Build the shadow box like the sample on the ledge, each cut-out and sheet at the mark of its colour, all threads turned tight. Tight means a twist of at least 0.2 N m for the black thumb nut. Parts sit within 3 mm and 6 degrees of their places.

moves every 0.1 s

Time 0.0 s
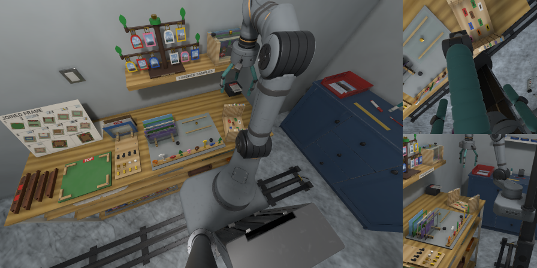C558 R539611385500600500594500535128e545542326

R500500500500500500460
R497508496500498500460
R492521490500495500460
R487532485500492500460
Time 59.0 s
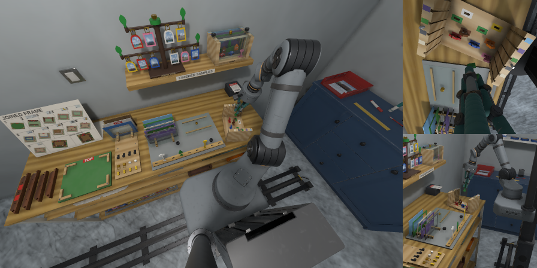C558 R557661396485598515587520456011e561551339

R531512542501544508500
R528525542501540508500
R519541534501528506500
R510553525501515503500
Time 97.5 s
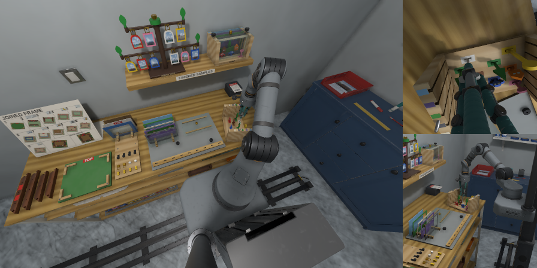C558 R572691411501600503554502416023e564577367

hold
hold
hold
R501500500
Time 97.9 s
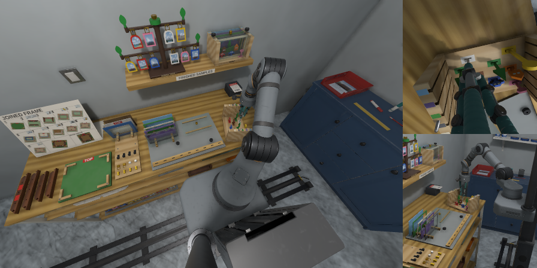C558 R572691411501600503554502416023e564577367

hold
hold
hold
hold
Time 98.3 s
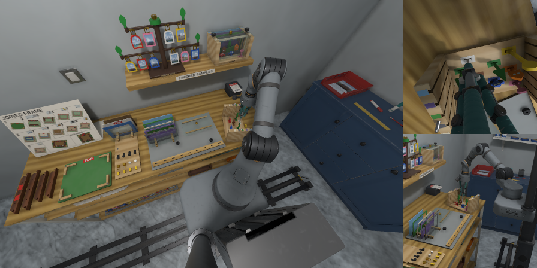C558 R572691411501600503554502416023e564577367

hold
hold
hold
hold
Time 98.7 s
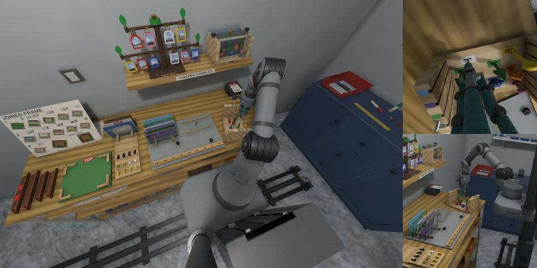C558 R572691411501600503554502416023e564577367

hold
hold
hold
R500487499
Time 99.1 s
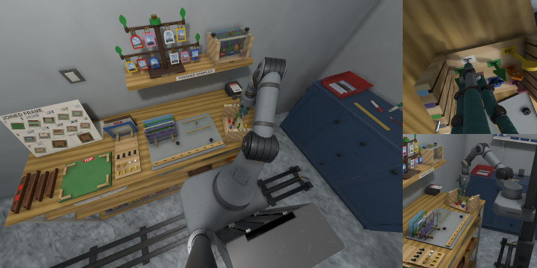C558 R572691411501600503554502416023e564577367

R499472499
R494459498500497500500
R485455494499494500500
R466465489499487500500
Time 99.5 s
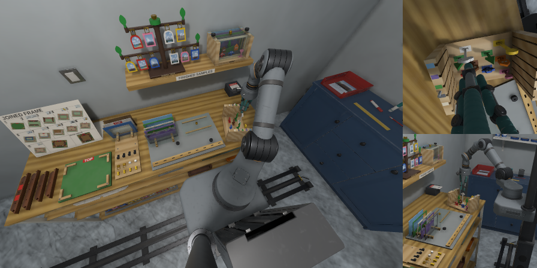C558 R568673410501600503560502420023e561567361

R449480483499481500500
R439491480499477499500
R438497479499476499500
R438500479498476500500e468492490
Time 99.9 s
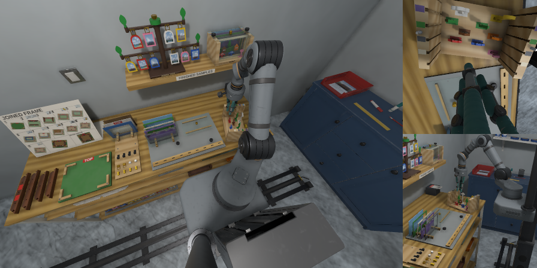C558 R543670401501600503583501444023e547558355

R439500479498477500500
R439500478499476500500
R438500478499476501500
R437500479499476501500
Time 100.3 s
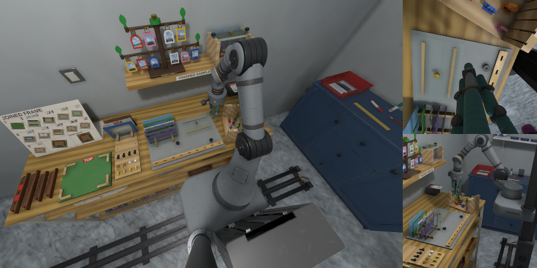C558 R516669391501600502597500478023e533555350

R438500479499477500500
R440500479499477500500
R440500479499477501500
R438500479499477501500
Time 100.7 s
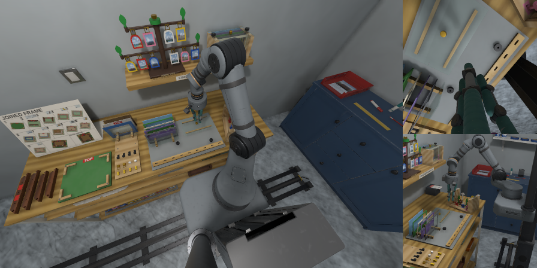C558 R489669382500600502599500513023e516555347

R438500479499477500500
R439500479499476500500
R439500479499476501500
R439500479500476501500
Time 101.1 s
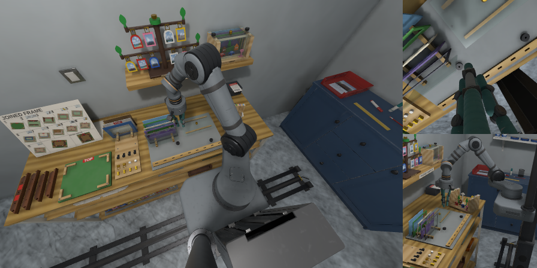C558 R463669372500600500588500547023e499557343

R440501479500477500500
R440505480500477500500e461516492
R444512481499479501500
R460519486499484501500
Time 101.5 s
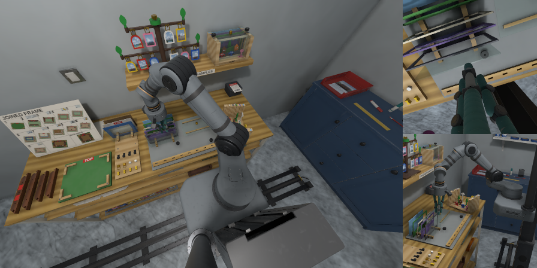C558 R438673363501600500568500573023e481564340

R477523492500491501500
R490516498
R498505500500499502500
R501500501
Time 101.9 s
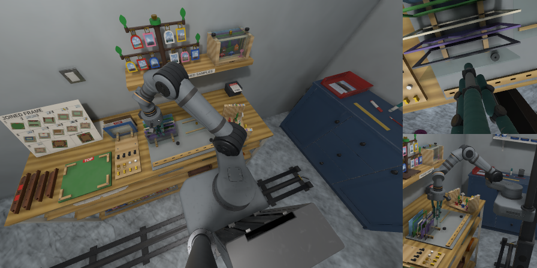C558 R434679362500600500564500577023e475569340

hold
R500502500
R499509500
R499516500501501500500
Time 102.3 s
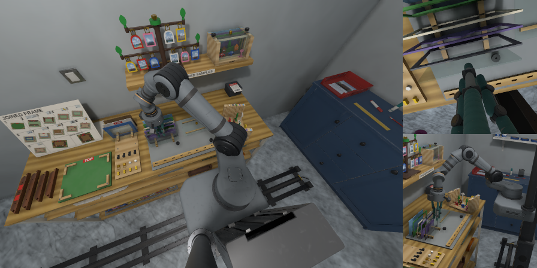C558 R434681362499600500564500577023e475569341

R499518501
R500516501
R500509501
hold
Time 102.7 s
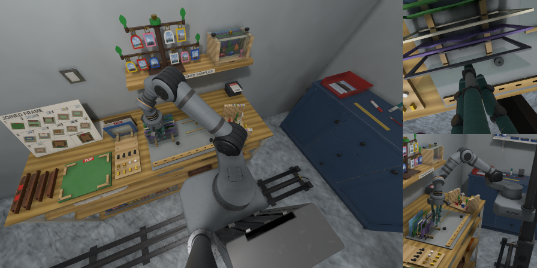C558 R434687362499600501565500576023e472573341

R500500500
R500500500500499500478
hold
R500500500500500500500
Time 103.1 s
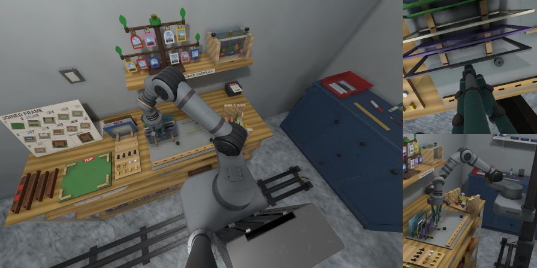C558 R433687362499600501564500577016e472573341

hold
hold
hold
hold
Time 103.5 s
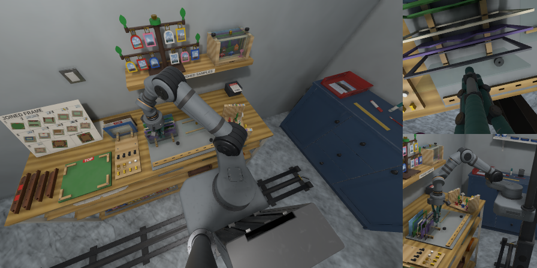C558 R434687362499600501564500577008e472573341

hold
hold
hold
R500487500
R500472500
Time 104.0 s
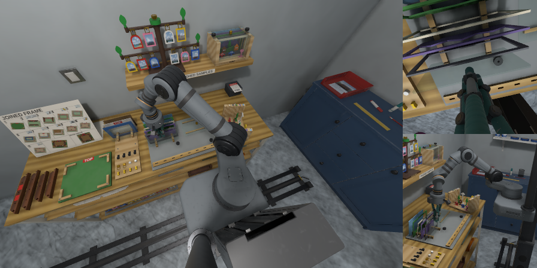C558 R434683362499600501564500577008e473572341

R501458498
R501448496
R501441496
R504438497500502499500
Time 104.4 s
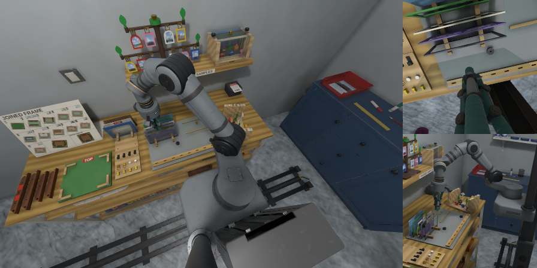C558 R434660361499600501564500577008e480560336

R518446502500508499500
R534458509499516499500
R549478516499523500500
R559493521499528500500
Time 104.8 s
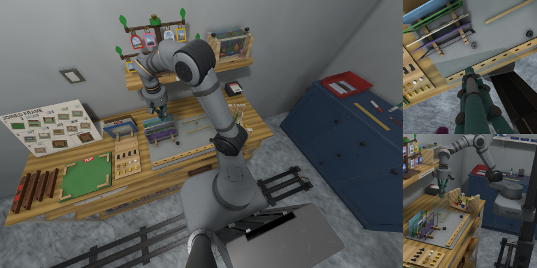C558 R450645366499600501582500557008e494551334

R563500522499530499500
R561500521500530499500
R561500521500531499500
R561500520500530499500
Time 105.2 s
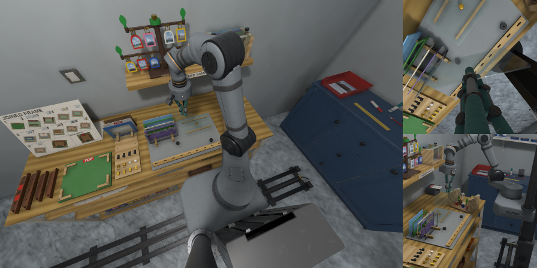C558 R474645374499600501598501520008e511547335

R561500521500529499500
R561500522500530500500e535500504
R561500521500530500500
R561500520500529499500
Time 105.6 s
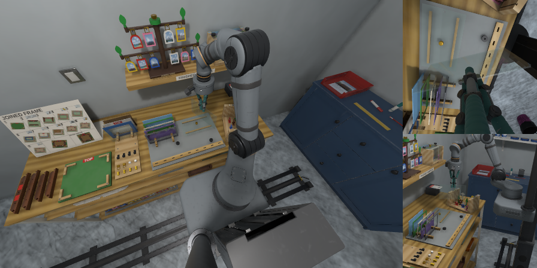C558 R500645383499600500597501475008e526546337

R561499521500530499500
R561500521500530499500
R561500521500530499500
R560500521501529499500
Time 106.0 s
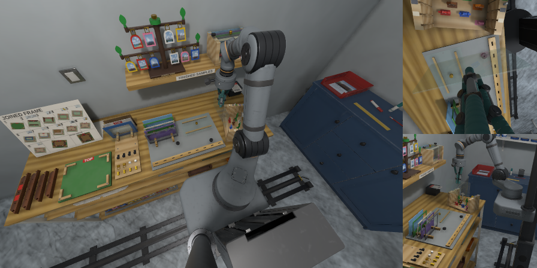C558 R530645394500600500572500431008e538547341

R551504518501524499500
R539510513501519499500
R521517507501511499500
R506521502
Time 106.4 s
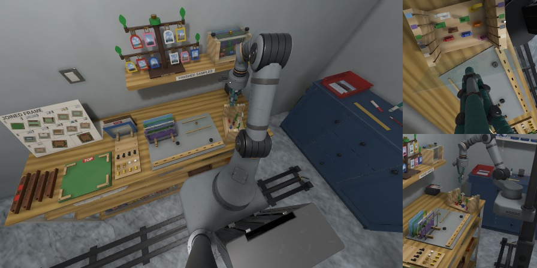C558 R544651399500600500553500416008e545550346

R499514500
hold
hold
hold
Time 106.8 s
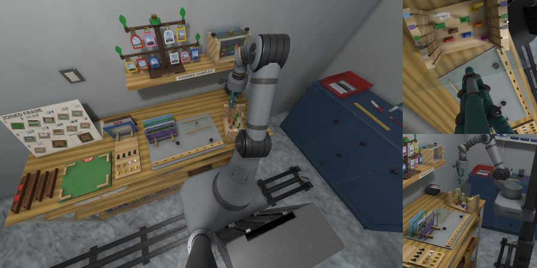C558 R544653399500600501554500416008e545551347

R499502500
R499505500500499500500
R499505499
R499503499
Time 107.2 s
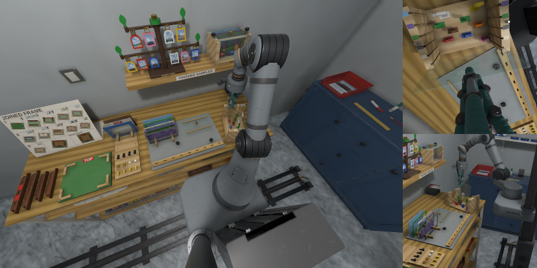C558 R543655399500600501555500416008e545551347

R500503500
R500505500
R500505500
R500505500
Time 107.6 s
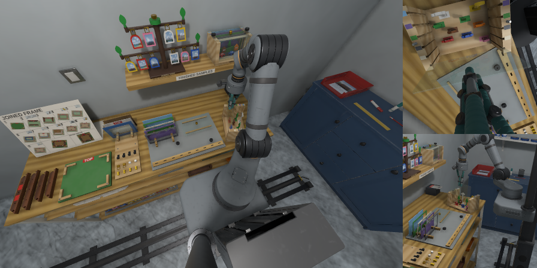C558 R543656399500600500555500416008e545552348

hold
hold
hold
hold
R500514500
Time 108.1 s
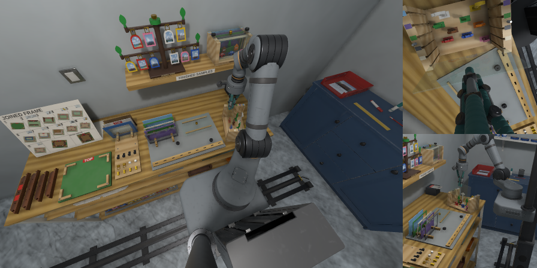C558 R543657399500600501555500416008e545552348

R500530500
R500538500
R500539500
R500538499
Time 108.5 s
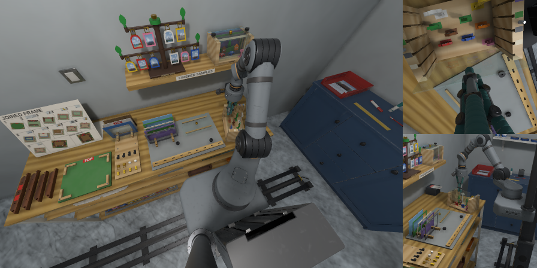C558 R543670399501600500555500416008e545558356

R500535499e503520516
R500527500
R500518500500500500510
R500509500500500500508
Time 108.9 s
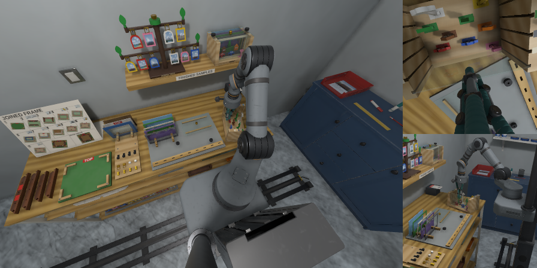C558 R543685399501600500554500416009e545565362

hold
hold
hold
hold
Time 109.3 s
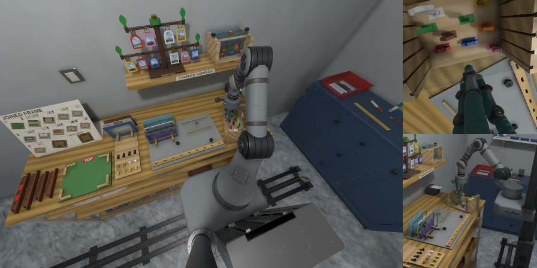C558 R544686399501600500555500416016e545565362

hold
R500485500
R498470500500499500500
R488460497500494500500
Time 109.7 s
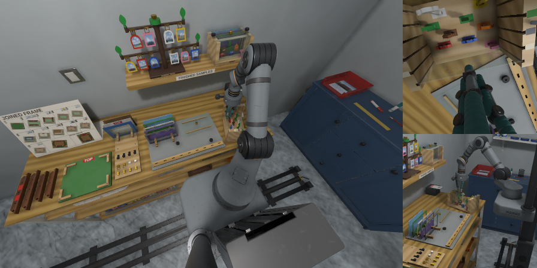C558 R543677398501600501556500417016e545562359

R476459494500488500505
R459474490499481500500
R445492486499475500500
R439501485499472500500
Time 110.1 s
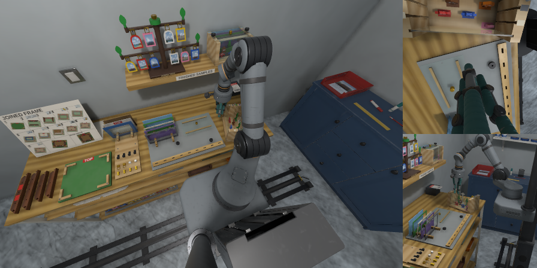C558 R524668394500600501579500438021e536554351

R439501485499471500500
R440501484499471500500
R440501484500471501500
R440502485500472501500
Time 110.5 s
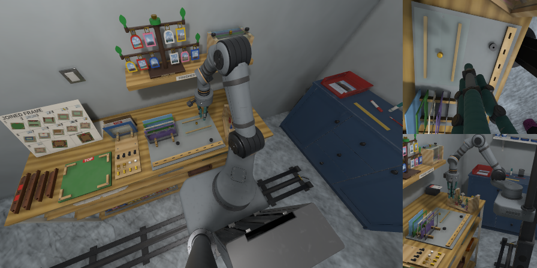C558 R498668387500600501597500477021e521554349

R439502485499472500500
R440501485499472500500
R440501485500472501500
R440501485500472501500
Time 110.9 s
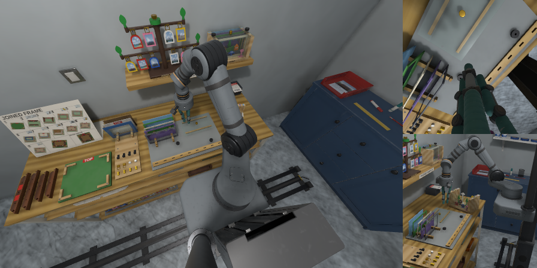C558 R475669381501600500599499515021e504556347

R440501485500472501500
R440502485500472501500
R441503485500472501500e464515494
R442507486500472501500
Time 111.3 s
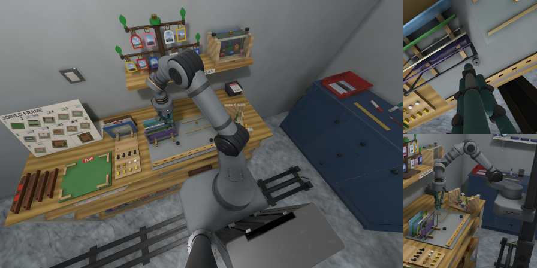C558 R449670374500600500584500555021e487562344

R446513487500474501500
R461520491500482501500
R478523495501490501500
R493515499501496501500
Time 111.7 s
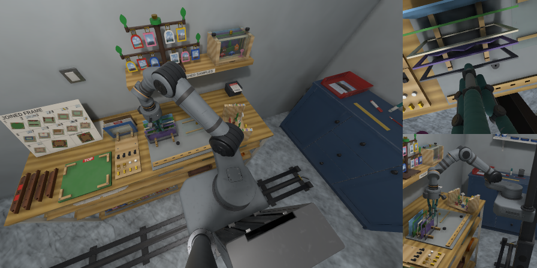C558 R431678369500600500564500577021e473570344

R499505500
R500500500500500501500
hold
hold
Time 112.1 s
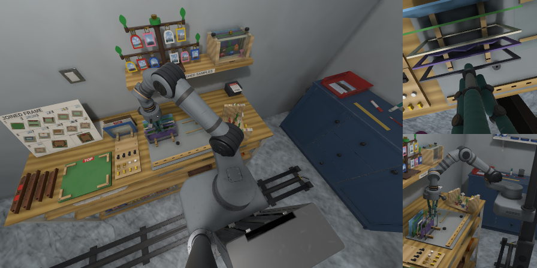C558 R431679369500600500564500577021e472571344

R500507501
R501515500
R500518500
R500516501
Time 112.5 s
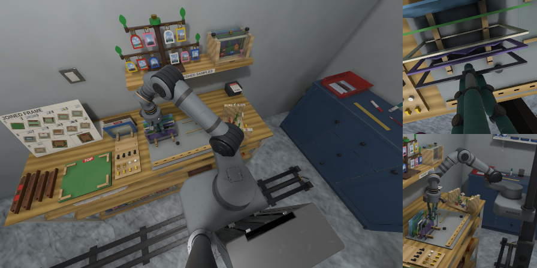C558 R431685369500600500564500577021e471574345

R500509501
hold
hold
R500500500500500500479
R500500500
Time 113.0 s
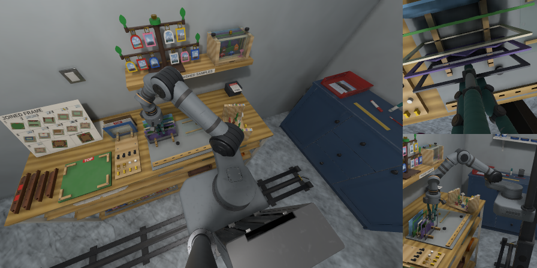C558 R431686369500600500564500577021e470575345

hold
hold
hold
hold
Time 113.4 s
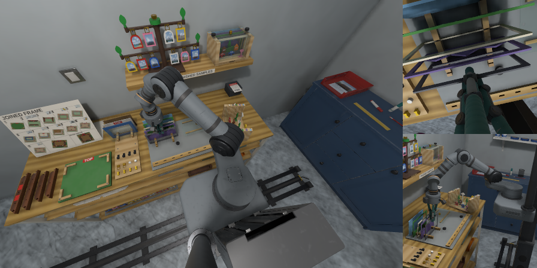C558 R431686369500600500564500577008e470575345

hold
hold
hold
hold
R500487500
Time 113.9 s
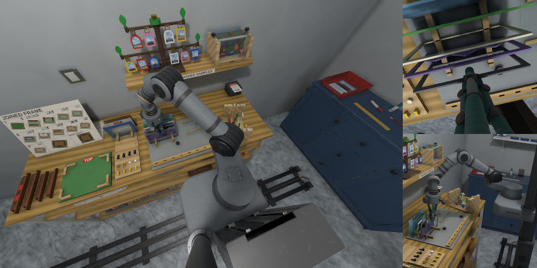C558 R431686369500600500564500577007e470575345

R500473499
R501458496
R503449493
R503441491
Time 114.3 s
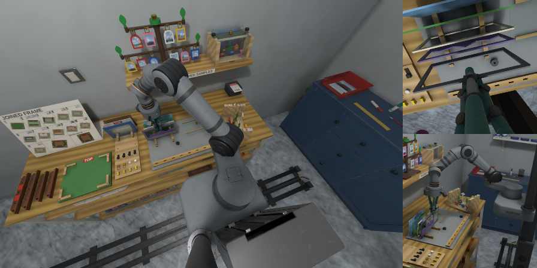C558 R431669368499600501564500577007e475565341

R506440492499501499500
R518446496499507499500
R533457502500513499500
R549475510500520499500
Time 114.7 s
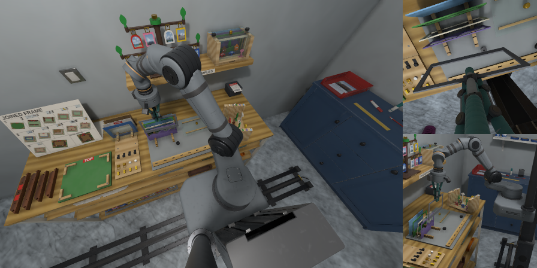C558 R439647366499600501571500570007e487553335

R560491515499525499500
R563500517499527500500
R562501517499527499500
R563500517499527499500
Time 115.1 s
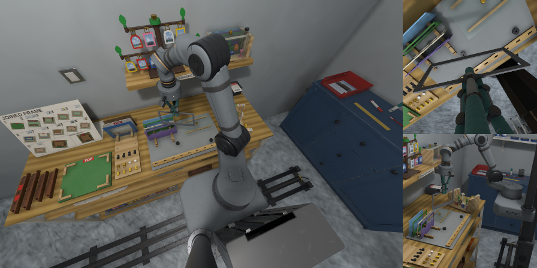C558 R465644373499600500593501538007e505548335

R562499517500527499500e539495502
R562500517500527499500
R563500517500527499500
R563500517500527500500
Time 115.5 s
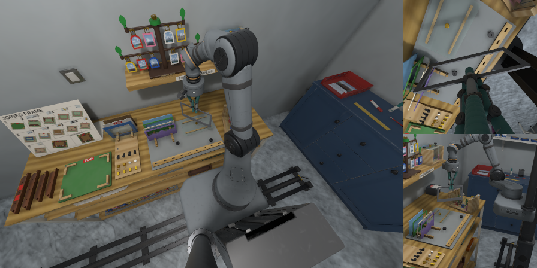C558 R492645381499600500600501498007e521546336

R562500517500527499500
R562500517500527499500
R562500517500526499500
R562500517500526499500
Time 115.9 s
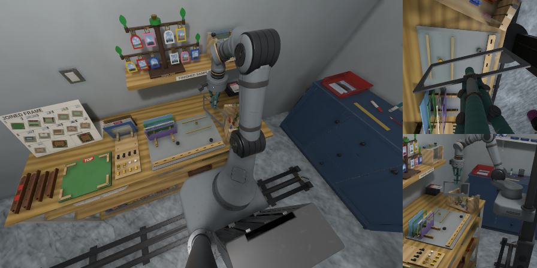C558 R519645389499600500591500458007e534546338

R562500517501527499500
R562500517501527499500
R560501517501526499500
R552505514500522499500
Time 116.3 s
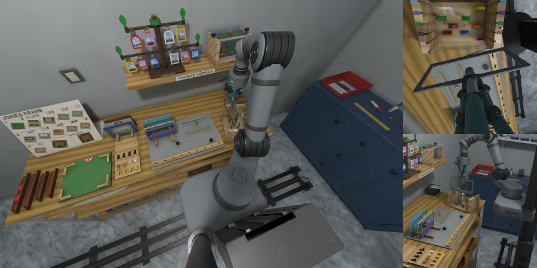C558 R546645396500600500567500426007e546548342

R539510511500517499500
R521517506501509499500
R506521502
R499514500
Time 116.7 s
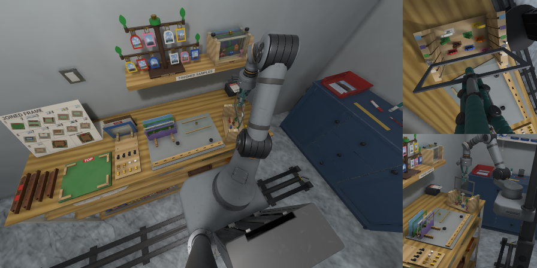C558 R557651399500600500554500416007e551551347

R498505500
R499500500500500500500
hold
hold
R499503500
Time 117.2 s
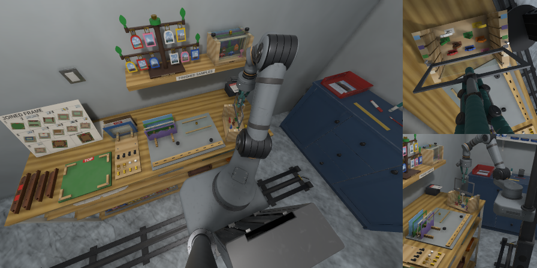C558 R557653400501600500554500416007e551552348

R499505500
R499504500
R500503500
R500504500
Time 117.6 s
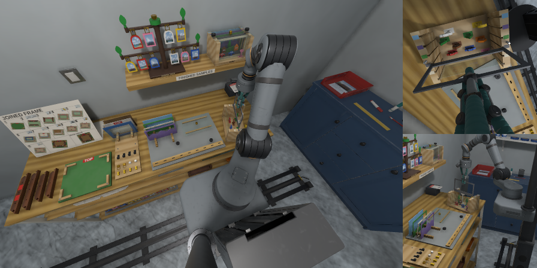C558 R556654399501600500554500416007e551552348

R500505500
R500506500
R500505500
R500503500
